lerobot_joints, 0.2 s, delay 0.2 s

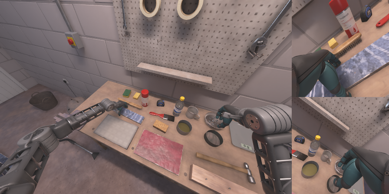R joints 50 27 -26 106 30 -104 32, 596 -198 318, 0 0 -100, 100 0 0, 36, tips 15 21 124, 21 72 125, 4 72 125, -13 72 122. L joints 38 56 -52 76 57 -39 14, 619 431 13, 1 0 -100, -100 8 -1, 88, tips 15 5 124, 21 -99 126, 4 -97 125, -12 -99 122. Torso joints 460. Base. Head 24 47. Camera 233 33 745, 62 28 -73, 41 -91 0
{"right_j1.pos": 49.5, "right_j2.pos": 26.5, "right_j3.pos": -26.4, "right_j4.pos": 106.0, "right_j5.pos": 30.1, "right_j6.pos": -104.1, "right_j7.pos": 31.6, "right_grip.pos": 37, "right_thumb_x.pos": 15.2, "right_thumb_y.pos": 21.4, "right_thumb_z.pos": 124.0, "right_index_x.pos": 21.0, "right_index_y.pos": 72.1, "right_index_z.pos": 125.2, "right_middle_x.pos": 3.7, "right_middle_y.pos": 71.7, "right_middle_z.pos": 125.4, "right_ring_x.pos": -12.7, "right_ring_y.pos": 72.2, "right_ring_z.pos": 121.7, "left_j1.pos": 37.8, "left_j2.pos": 56.0, "left_j3.pos": -52.3, "left_j4.pos": 75.7, "left_j5.pos": 57.0, "left_j6.pos": -38.6, "left_j7.pos": 14.0, "left_grip.pos": 92, "left_thumb_x.pos": 15.0, "left_thumb_y.pos": 5.1, "left_thumb_z.pos": 124.1, "left_index_x.pos": 21.1, "left_index_y.pos": -99.0, "left_index_z.pos": 125.7, "left_middle_x.pos": 4.3, "left_middle_y.pos": -97.2, "left_middle_z.pos": 124.9, "left_ring_x.pos": -12.2, "left_ring_y.pos": -99.1, "left_ring_z.pos": 121.9, "t1.pos": 460.4, "forward.pos": 0.0, "left.pos": 0.0, "turn_left.pos": 0.0, "pan.pos": 24.0, "tilt.pos": 46.9}

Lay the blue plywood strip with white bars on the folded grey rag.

{"right_j1.pos": 49.6, "right_j2.pos": 26.5, "right_j3.pos": -26.3, "right_j4.pos": 106.0, "right_j5.pos": 30.1, "right_j6.pos": -104.2, "right_j7.pos": 31.5, "right_grip.pos": 37, "right_thumb_x.pos": 15.1, "right_thumb_y.pos": 20.8, "right_thumb_z.pos": 124.3, "right_index_x.pos": 21.0, "right_index_y.pos": 72.2, "right_index_z.pos": 125.2, "right_middle_x.pos": 3.7, "right_middle_y.pos": 72.1, "right_middle_z.pos": 125.2, "right_ring_x.pos": -12.6, "right_ring_y.pos": 72.1, "right_ring_z.pos": 121.7, "left_j1.pos": 37.6, "left_j2.pos": 56.6, "left_j3.pos": -52.1, "left_j4.pos": 76.6, "left_j5.pos": 56.8, "left_j6.pos": -39.3, "left_j7.pos": 15.2, "left_grip.pos": 79, "left_thumb_x.pos": 15.0, "left_thumb_y.pos": -0.9, "left_thumb_z.pos": 124.2, "left_index_x.pos": 21.1, "left_index_y.pos": -93.5, "left_index_z.pos": 125.6, "left_middle_x.pos": 4.3, "left_middle_y.pos": -92.2, "left_middle_z.pos": 124.9, "left_ring_x.pos": -12.2, "left_ring_y.pos": -92.6, "left_ring_z.pos": 121.9, "t1.pos": 460.1, "forward.pos": 0.0, "left.pos": -0.2, "turn_left.pos": 0.0, "pan.pos": 23.9, "tilt.pos": 47.0}
